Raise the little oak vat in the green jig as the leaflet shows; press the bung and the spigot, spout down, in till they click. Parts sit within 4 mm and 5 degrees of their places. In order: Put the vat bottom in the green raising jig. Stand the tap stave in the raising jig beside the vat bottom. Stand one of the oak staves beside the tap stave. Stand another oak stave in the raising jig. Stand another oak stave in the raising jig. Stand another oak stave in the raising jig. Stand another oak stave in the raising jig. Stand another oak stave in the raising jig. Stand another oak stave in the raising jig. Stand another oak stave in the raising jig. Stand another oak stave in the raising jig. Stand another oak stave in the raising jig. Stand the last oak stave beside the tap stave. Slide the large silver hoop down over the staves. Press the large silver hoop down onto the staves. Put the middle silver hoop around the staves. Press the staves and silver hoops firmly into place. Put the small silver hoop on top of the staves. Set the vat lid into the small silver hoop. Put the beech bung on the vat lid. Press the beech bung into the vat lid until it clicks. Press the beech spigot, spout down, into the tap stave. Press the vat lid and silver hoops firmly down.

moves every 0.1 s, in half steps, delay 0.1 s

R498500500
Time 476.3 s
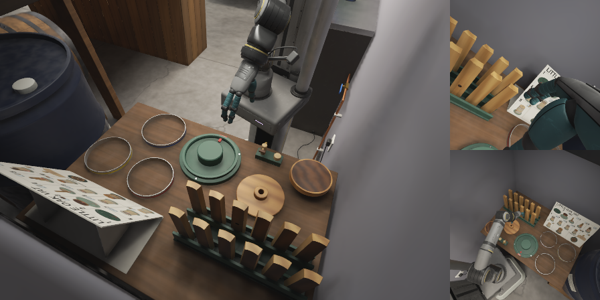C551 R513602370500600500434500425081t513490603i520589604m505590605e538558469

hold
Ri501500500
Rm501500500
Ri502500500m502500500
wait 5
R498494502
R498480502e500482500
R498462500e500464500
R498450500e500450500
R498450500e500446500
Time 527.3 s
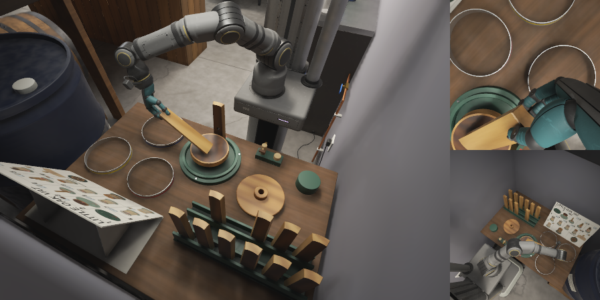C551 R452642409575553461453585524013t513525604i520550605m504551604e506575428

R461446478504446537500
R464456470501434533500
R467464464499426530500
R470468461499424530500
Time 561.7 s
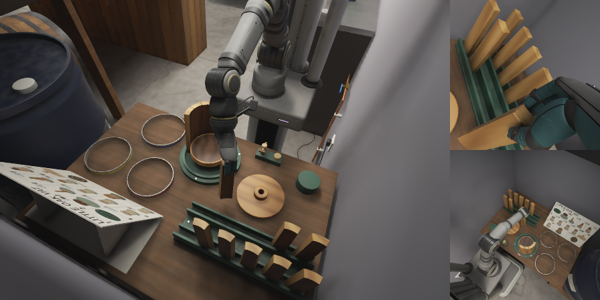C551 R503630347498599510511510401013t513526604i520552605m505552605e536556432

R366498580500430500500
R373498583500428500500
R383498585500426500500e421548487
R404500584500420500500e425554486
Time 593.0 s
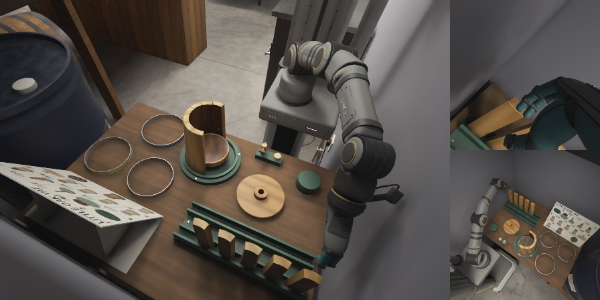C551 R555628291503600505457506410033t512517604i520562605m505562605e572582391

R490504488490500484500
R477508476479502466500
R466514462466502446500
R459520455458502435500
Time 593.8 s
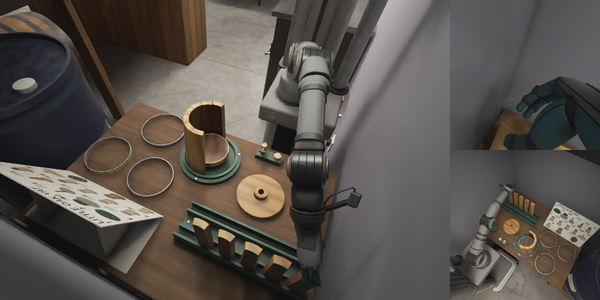C551 R549633282540590482457501410033t512517604i520562605m505562605e558586391

hold
hold
hold
hold
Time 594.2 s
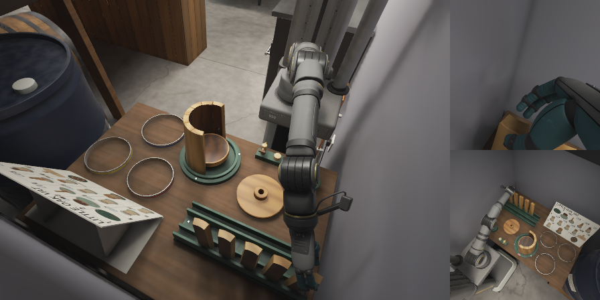C551 R548635281542588480457500410033t512517604i520562605m505562605e557587391

hold
R500498500
R502498500
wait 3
R500514502
R500528502
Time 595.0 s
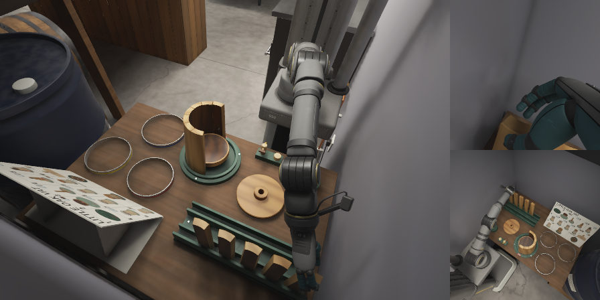C551 R549635281542588480457500410033t512517604i520562605m505562605e557587391

R500540502
R498540500t500502501i500497500m500497500
R498528500t500508501i500492500m500491500
Rt500512500i500488500m500488500
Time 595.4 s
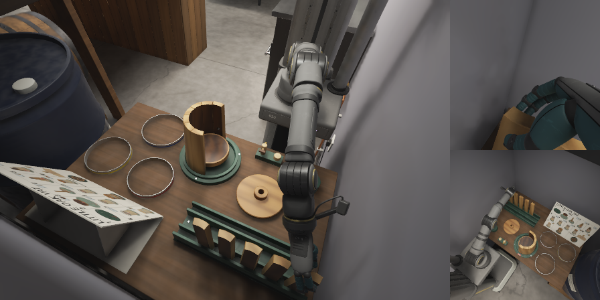C551 R549640281542588480457500410032t512517604i520561605m505561605e557588391

R500504502t500508500i500493500m500494500
Rt501508498i499496499m500496499
Rt502517494i499492497m499493496
Rt503526489i498488495m499488494
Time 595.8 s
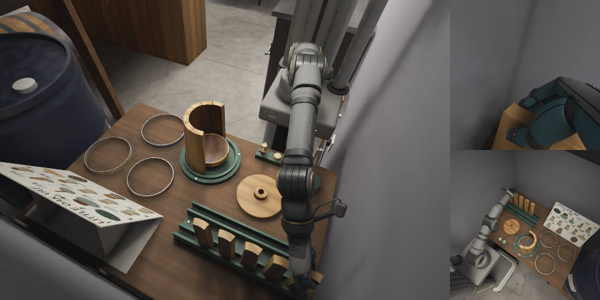C551 R549642281542588480457500410015t513525605i520553606m506552606e556589390

Ri498487495
R498494502t503525489i498486495m499487494
R498474502502500498500
R500452502
R503434507504500499500
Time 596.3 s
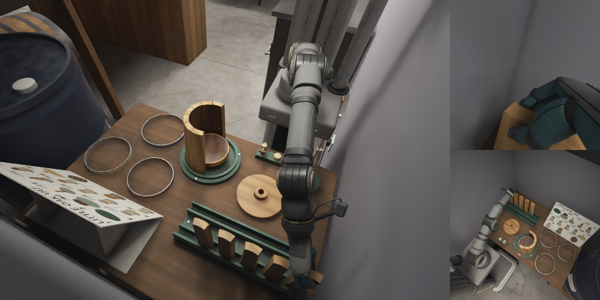C551 R549639281543588480457501410013t513527604i520552605m504552605e557589390

R508428515
R520446542502500498500
R531468572
R541488596
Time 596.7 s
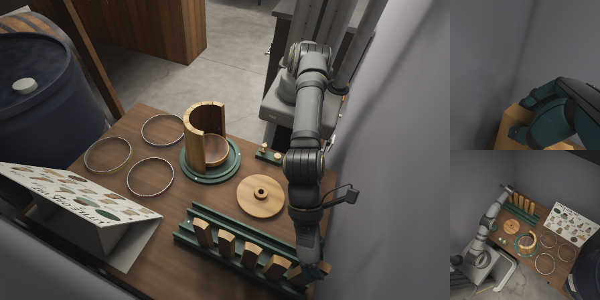C551 R552630286544588481457502410013t512527604i520552605m504552605e558578395

R548496607
R549500609
R547500609502502500500
R528500606502514500500
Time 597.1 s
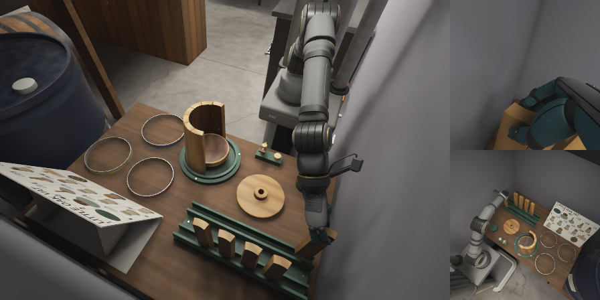C551 R560630304543588481456502410013t512527604i520552605m504552605e561562410

R500502603502532500500
R463502593502554500500
R432502584502572500500
R415498574502582498500
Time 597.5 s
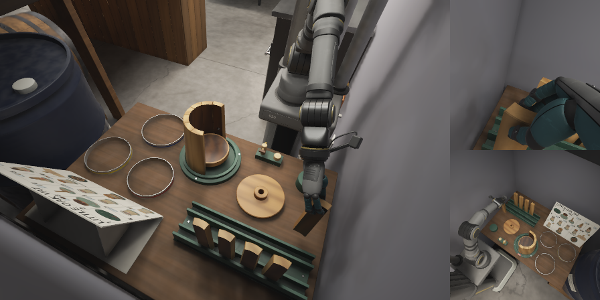C551 R556631320537588471435503424013t512527604i520552605m504552605e570554422

R413496565500584498500e573490528
R411496563500584500500
R405496564500588502500
R400494567499594504500t502525490
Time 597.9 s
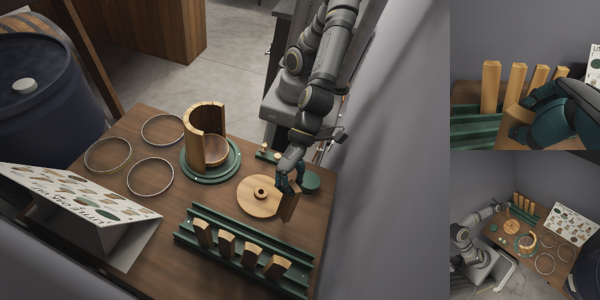C551 R544631329524588459410504457013t512527604i520552605m504552605e578552426

R400490569499596504500
R402490567499598504500
R404490566499598504500
R407494564499598504500
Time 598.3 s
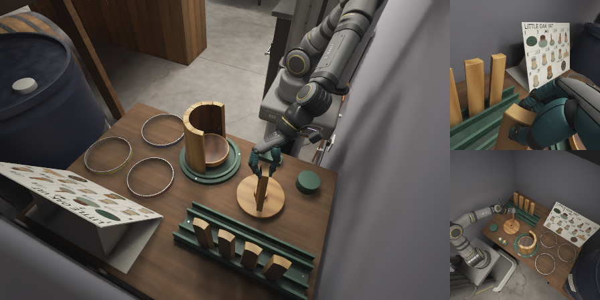C551 R527631341499588453401504510013t511527604i520551605m504552605e590555423

R409494564500596502500
R409496564502596502500
R409498562502596502500
R413500563502596502500
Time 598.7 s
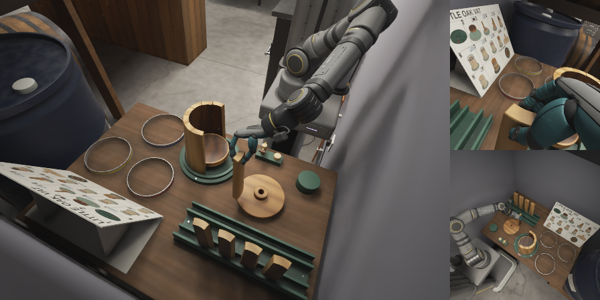C551 R509630353471588463425503566013t511526604i520551605m504552605e594565410

R421502566502594502500
R432506570500588500500
R446510572500576500500t504526489
R460514571500562500500
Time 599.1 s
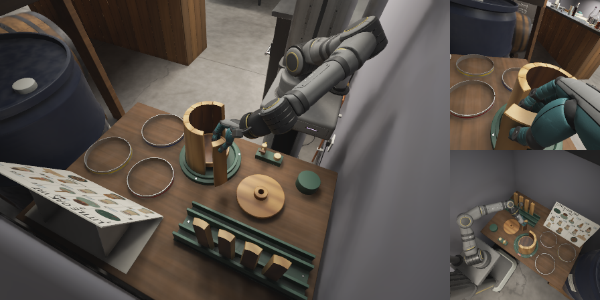C551 R498631364457588480463503593013t511526604i520551605m504552605e589572400

R475516569500550500500
R485514558500536500500
R492508537500522500500
R497502518
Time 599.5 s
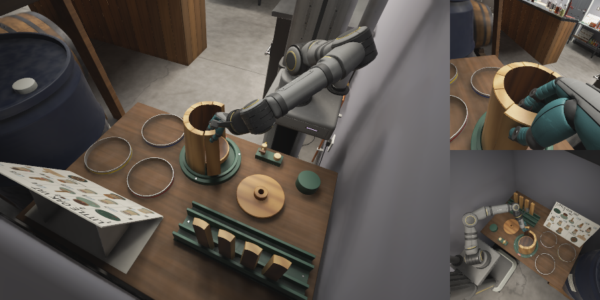C551 R493633375453588493490503599013t511526604i520551605m504552605e583576396

hold
hold
hold
R495500503
R492502509498500502500
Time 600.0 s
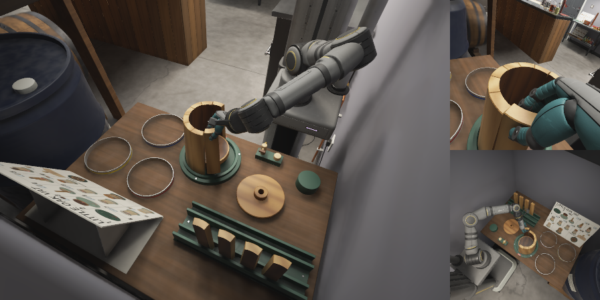C551 R493633376453588494493503600013t511526604i520551605m504552605e583576396

R490504513496502501500
R490506513495502503500t505526489m501488495
R492512509
R495520505
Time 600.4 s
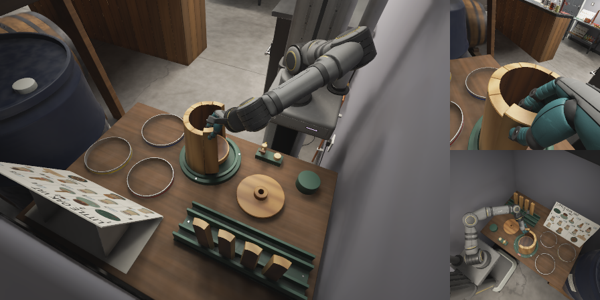C551 R492634378452588493493505600013t511526604i520551605m505552605e583576396

R497524504
R500522502
R500518502
R500516500
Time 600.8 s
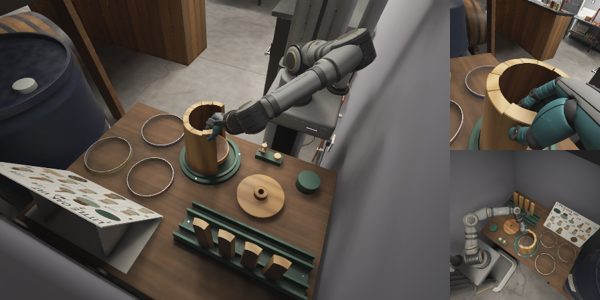C551 R492638378452587493494505600013t512527604i520551605m507552605e583577395

hold
hold
hold
R498502502t504520492i498490496m498491496
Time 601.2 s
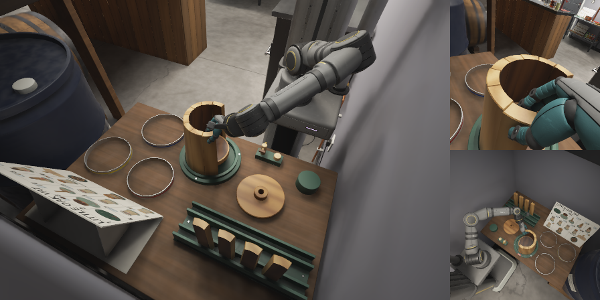C551 R492640378452587493494505600013t512526604i520551605m507552605e583578394

Rt501507498i499497499m499497499
Rt500499500i500501500m500501500
Rt500499500i500501500m501501500
Rt500499500i500502500m501502500
R498500500t500498500i500502500m500502500
Rt500495500i500506500m500506500
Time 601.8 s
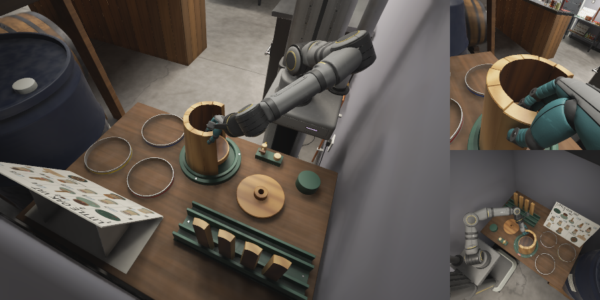C551 R492640378452587493494505600017t512524605i520553605m507553605e583578394

Rt500492500i500508500m499508500
Rt501494500i500506500
hold
Ri500501500m499501500
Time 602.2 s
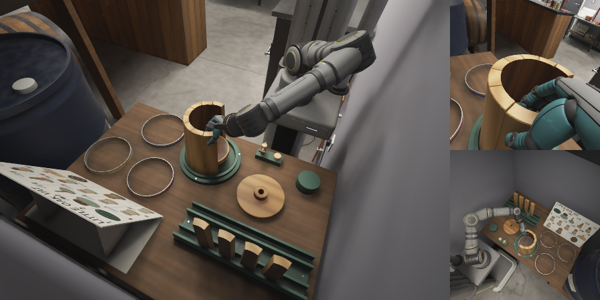C551 R492640378452587493494505600031t512518605i520560605m506561605e583578394

hold
R498496500
R498474500
R500448500
R505430495500492498500
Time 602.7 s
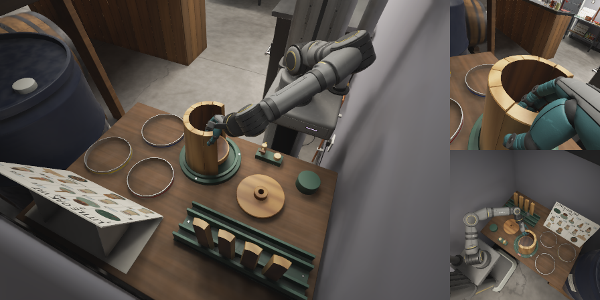C551 R492639378452587493493505600033t513517605i520561605m505562605e583578395

R515430484502480498500
R534450463505452497500
R552476441507424495500
R567494426507402495500
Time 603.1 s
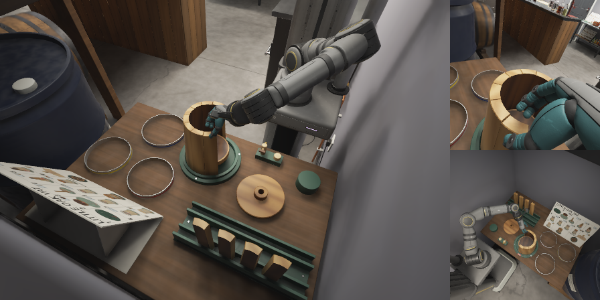C551 R494628376454588488483504598033t513517605i520561605m505562605e586572399

R572502416509394493500
R573504412509392493500e518444578
R569504408509390493500e497446572
R564504403507390493500
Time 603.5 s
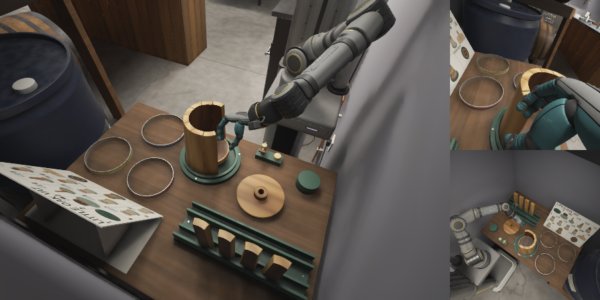C551 R506628362469590470432501573033t513517605i520561605m505562605e593564411

R561504396507390493500
R558502380509390497500
R557502361508390501500
R551500344507390505500
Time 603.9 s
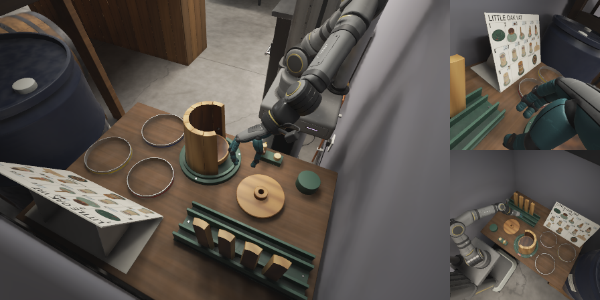C551 R518629344495593463402502518033t513517605i520561605m505562605e588557419

R545502335507390507500
R539502330507392507500
R535502331505394505500
R531500345504402503500
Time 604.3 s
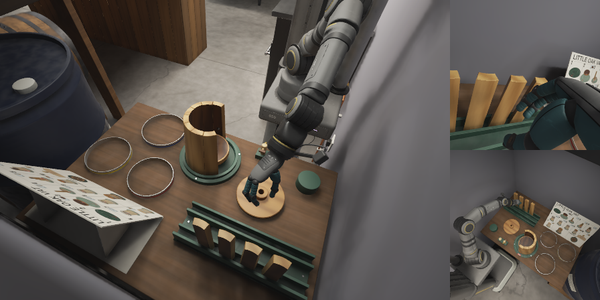C551 R528630314514596474414499449033t513517605i520561605m505562605e571562408

R526500360504412501500
R520508388502428500500
R510524423500448498500
R503532456498470498500
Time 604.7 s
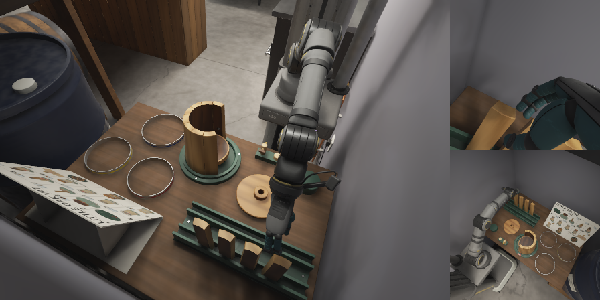C551 R533630294521597486445500417033t513517605i520561605m505562605e560575398

R497526481498486498500
R497514493
hold
hold
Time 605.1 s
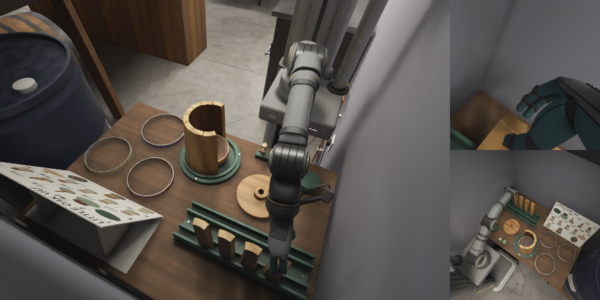C551 R534634288523597489456500410033t513517605i520561605m505562605e555584393

hold
R498514502
R498528502
R500540502
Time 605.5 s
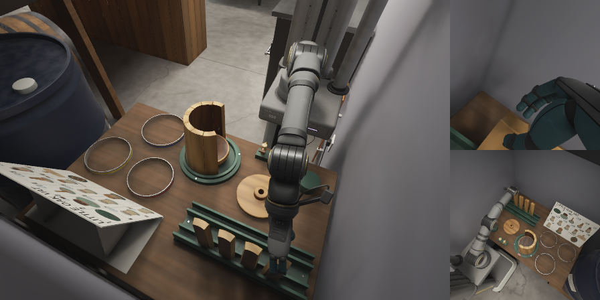C551 R534635288523597489456500410033t513517605i520561605m505562605e555584393

R500540500t500503500i500497500m500497500
R500530500t500509500i500492500m500491500
Rt500512500i500488500m500488500
Rt500506500i500495500m500496500
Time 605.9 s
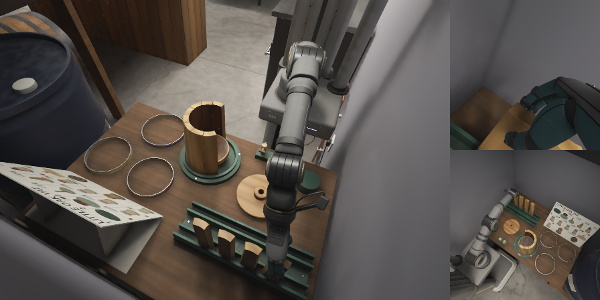C551 R534642288524597489456500410023t513521605i520557605m505557606e555585392

Rt500508498i499496499m500496498
Rt501517494i498493497m499493496
Rt503525489i498488495m499488494
hold
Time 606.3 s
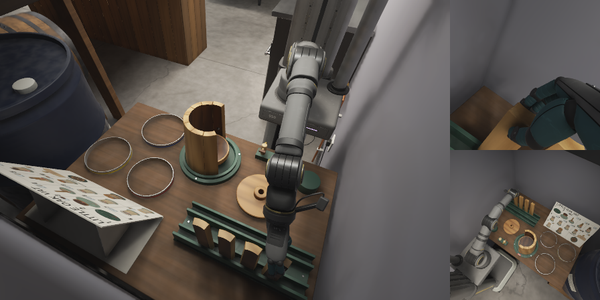C551 R534642288524597489456500410013t513528604i520553605m505553605e555586392

R498494502t503524490i498486496m500487495
R498472502t503523490i498486495
R500450502502500498500
R503432507504500499500
R507430517
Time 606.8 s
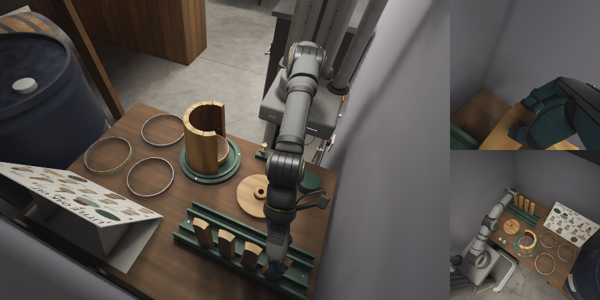C551 R534639288524597489456500410013t513527604i519552605m507552605e555585393

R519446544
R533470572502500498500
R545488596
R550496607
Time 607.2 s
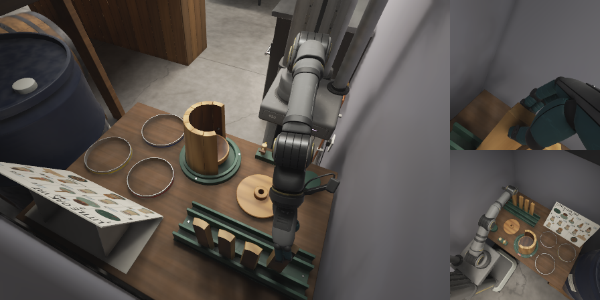C551 R537630294524597490456502410013t513527604i520552605m507552605e557576398

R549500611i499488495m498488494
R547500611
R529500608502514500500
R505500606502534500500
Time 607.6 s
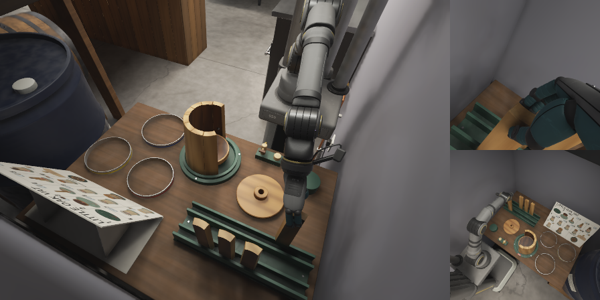C551 R545630311524596490456502410013t513527604i521552605m506552605e562560413

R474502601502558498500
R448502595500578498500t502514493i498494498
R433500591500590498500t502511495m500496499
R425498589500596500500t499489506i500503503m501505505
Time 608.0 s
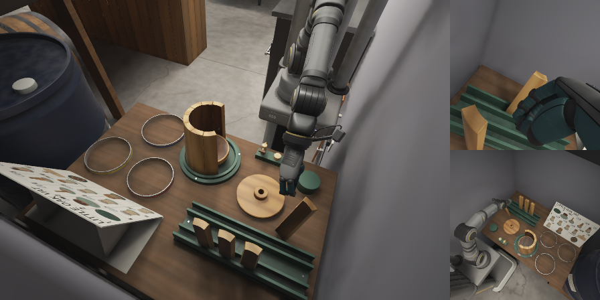C551 R542630330521596483429503430000t514541599i519546603m505543601e571551427

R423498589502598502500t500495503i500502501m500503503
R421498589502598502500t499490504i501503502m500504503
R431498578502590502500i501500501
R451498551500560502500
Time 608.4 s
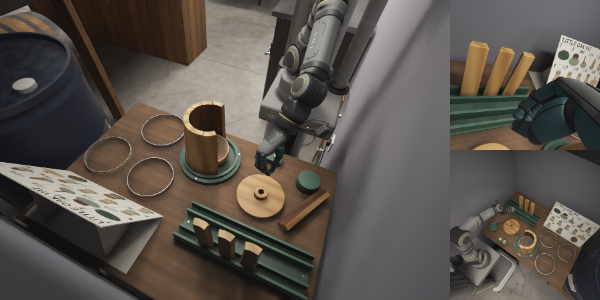C551 R531630343511596476405504470000t513535603i519548605m505547605e574550431

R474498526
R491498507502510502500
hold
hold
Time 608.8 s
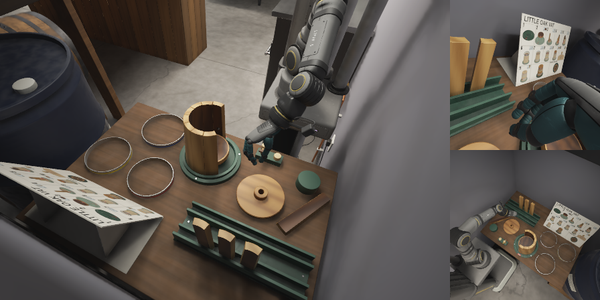C551 R525630350504596474400503496005t513530604i520548606m505548605e574550432

R498500500
Rt500499500i500502500m500500499
Rt500491502i500512502m499494494
Rt500476502i499526502m499487479
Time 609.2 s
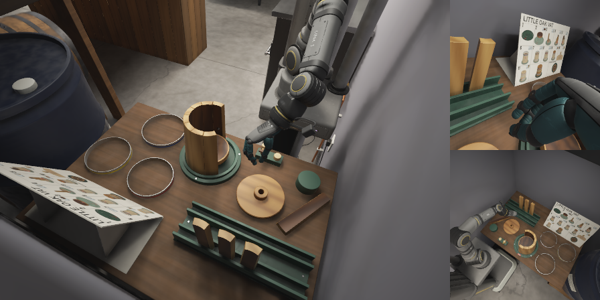C551 R525630350504597474400503496008t513528605i520551606m505546604e574550432

Rt500467500i494534499m500488466
Rt500469497i494529496m501496467
Rt500479496m501500480
Ri497507498
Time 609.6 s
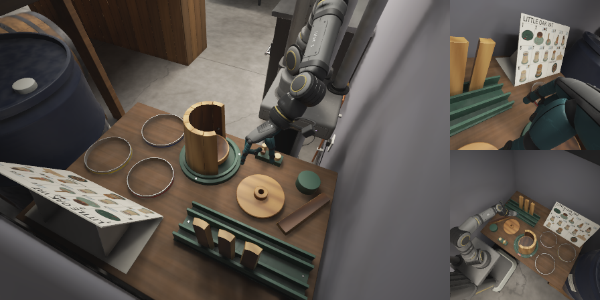C551 R525630350504597474400503496051t513497605i515585605m505535568e574550432

Rt500495499m500501496
hold
R501500496500496500500t500506501i499492501
R504504485500478502500t500512498i499489497
